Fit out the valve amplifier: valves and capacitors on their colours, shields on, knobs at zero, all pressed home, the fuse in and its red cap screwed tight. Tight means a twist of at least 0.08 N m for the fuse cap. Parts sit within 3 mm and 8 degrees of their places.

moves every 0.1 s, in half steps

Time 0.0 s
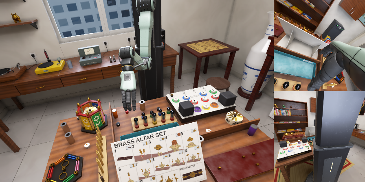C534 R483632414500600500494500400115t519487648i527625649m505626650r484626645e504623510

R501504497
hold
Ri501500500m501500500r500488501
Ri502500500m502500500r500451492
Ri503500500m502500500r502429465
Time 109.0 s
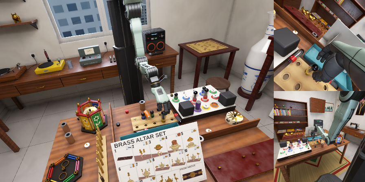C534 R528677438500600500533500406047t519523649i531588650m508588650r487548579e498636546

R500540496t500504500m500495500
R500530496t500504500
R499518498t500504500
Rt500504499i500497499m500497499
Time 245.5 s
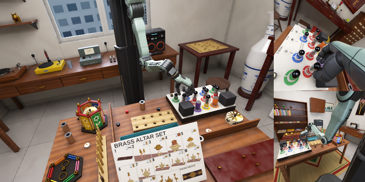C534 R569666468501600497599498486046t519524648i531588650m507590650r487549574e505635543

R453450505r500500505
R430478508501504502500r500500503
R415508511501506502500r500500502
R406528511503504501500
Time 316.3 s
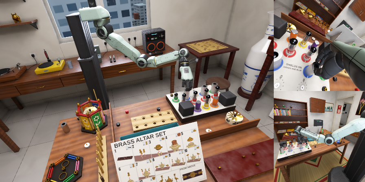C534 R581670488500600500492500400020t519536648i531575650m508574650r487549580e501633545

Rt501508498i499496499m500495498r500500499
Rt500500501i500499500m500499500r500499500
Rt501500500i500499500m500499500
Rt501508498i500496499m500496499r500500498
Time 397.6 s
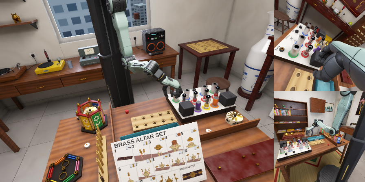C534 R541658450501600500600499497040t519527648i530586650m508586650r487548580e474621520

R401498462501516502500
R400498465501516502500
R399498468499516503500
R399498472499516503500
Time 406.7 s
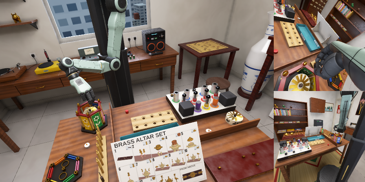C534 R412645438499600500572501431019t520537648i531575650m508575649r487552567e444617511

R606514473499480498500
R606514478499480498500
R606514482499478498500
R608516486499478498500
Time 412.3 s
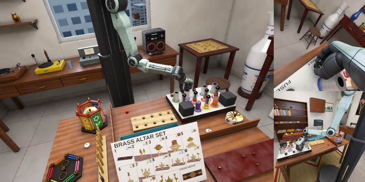C534 R581689504500600500582500557019t520537648i531575650m508575649r487552567e487620523

R501512497
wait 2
Rt501512497i498492498m500495499
Rt500504499i499497499m500498499
R502504499t500499500i500501500m500501500
hold
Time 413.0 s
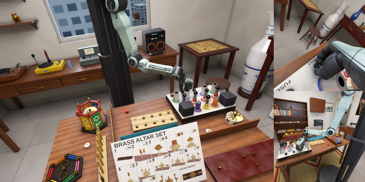C534 R581689504500600500582500557021t519536648i531576650m508576650r487552567e487620523

R501502497i500501500m500501500
R501496497t500499500i500501500m500501500
R501484497t500497500i500503500m500503500
R501474497t500496500i500504500m500504500
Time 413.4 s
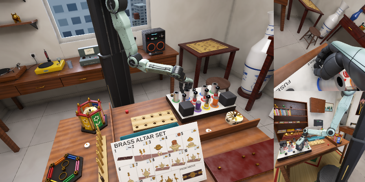C534 R581687504500600500582500557025t519534648i531578650m508578650r487552567e487620523

R502482499
Rr500498505
Rm500501500r500499506
Rr500499506
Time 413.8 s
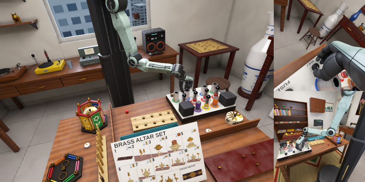C534 R581684504500600500582500557031t519531648i531581650m508581650r487550571e486620523

Rt500501500i500498500m500498500r500498509
Rt500504500i500495500m500495500r500498507
hold
Rt500504500i500495500m500495500
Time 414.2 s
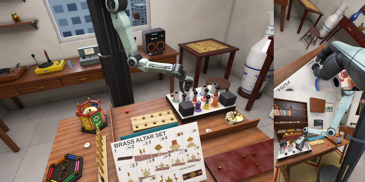C534 R581684504500600500582500557024t519534648i531577650m508577650r487548579e486620523

Rt500503500i500495500m500495500
Rt500503500i500495500m500495500
Rt500503500i500495500m500495500
Rt500503500i500495500m500495500
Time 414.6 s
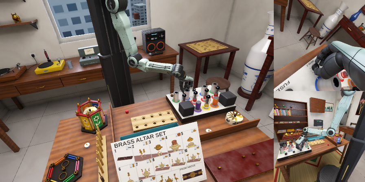C534 R581684504500600500582500557015t520538648i531572650m508572650r487548580e486620523

Rt500503500i500495500m500496500
Rt500503500m500497500
Rt500504500
Rt500504500
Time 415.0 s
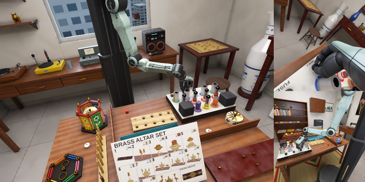C534 R581684504500600500582500557007t520541648i531567650m508567650r487548580e486620523

Rt500504500
Rt500504499i499498499m500497499r500500499
Rt499500500i500501500m501500500r500500501
R501508497500492500500t499500500i500501500m500501500r500500501
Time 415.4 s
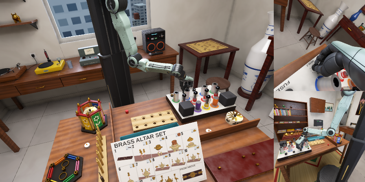C534 R581684504500600500582500557001t520546648i530566649m508566649r487548579e486620523

R500512496500486500500r500500501
R502518495500490500500
R501526497
R498538496
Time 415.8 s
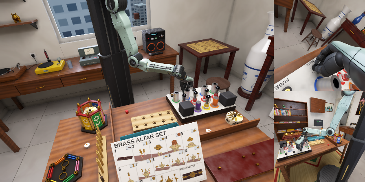C534 R581685504501600501578499563003t519545648i531566649m508567649r487548580e489619522

R498548496
R497554495t501506499i499500500m500499500r500500498
R496560493t502512497i499499500m500497499r500500496
R496562493t502516495i499497499m500495498
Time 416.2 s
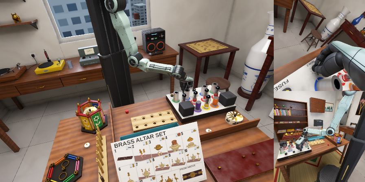C534 R582686504502600501578497563002t519544649i530564648m508565648r487548578e489619521

R496560493m500496498r500500496
R496544493t502514495m500498499r500500497
R496528493t502513496i499497500r500500497
R497510495t502512496m500501501r500500497
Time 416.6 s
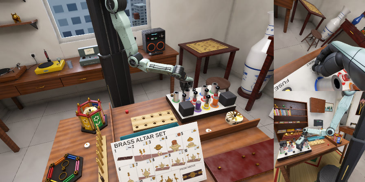C534 R581685504501600502578498563000t519546648i531566648m508561647r487548574e489619521

R497496495r500501497
R501494497t501505499i500499500m500502501r500501497
R502496499t499494502i501503501m500505502r500499507
Rr500499507
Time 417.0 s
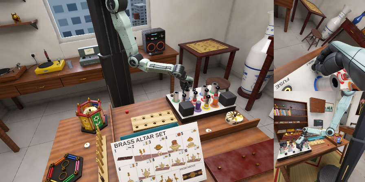C534 R581684503500600500578500563000t520550647i530565649m508564648r487549572e488619522

Rr500499507
Ri500501501r500501503
hold
R501498497t501497500i500503500m500503500
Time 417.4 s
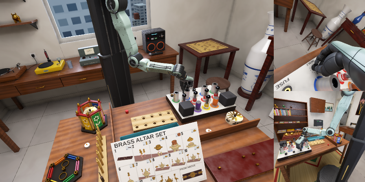C534 R581684503500600500578500563003t519545648i531567650m508567650r487548579e488619522

R502486499t501493500i500506500m500506500
R502472499t500490500i500510500m500509500
R501460497t500489500i500511500m500511500
R501458497t500488500i500512500m500511500
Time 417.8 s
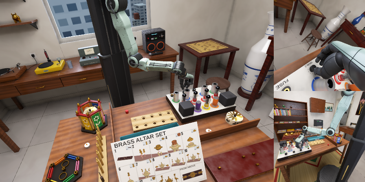C534 R581677503500600500578500563021t519536648i531576650m508576649r487549580e488619522

R501478497t500490500i500509500m500509500
Rt500494500i500506500
R502504499
R504504498
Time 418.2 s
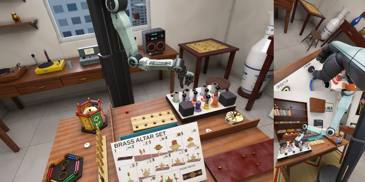C534 R581674503500600500578500563039t519527648i531585650m508585649r487549580e488619522

hold
hold
Rt500498501i499503501m500499499
Rt500488502i497515503m499485490
Rt500474502i495527502m499472470
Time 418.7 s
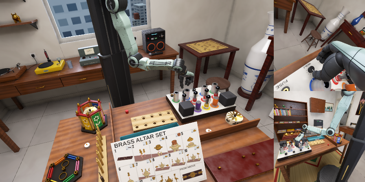C534 R581674503500600500578500563043t519524649i530590651m508582647r487549580e488619522

Rt500466499i494533498m499473454
Rt501471497i493525496m502482457
Ri494513496m501493474
Rm500499487
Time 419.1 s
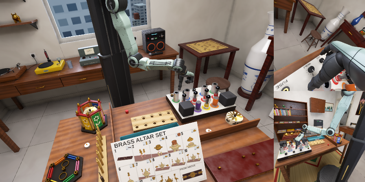C534 R581674503500600500578500563080t520489648i522624649m508552597r487549580e488619522

Rm500500493
Ri499501500
R495500496t499507501i499491502
R485492490t499511501i499487502
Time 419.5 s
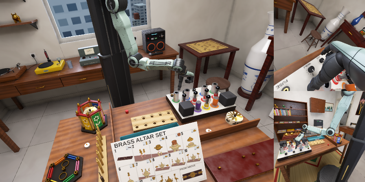C534 R580674503500600500578500563081t520488648i520624649m508552590r487549580e487619522

R468486478499500498500t500513501i500485501
R443480465498502496500t500512500i500489500
R422484455498502496500t500511500i500490500
R415492450497502495500t500510499i500490495
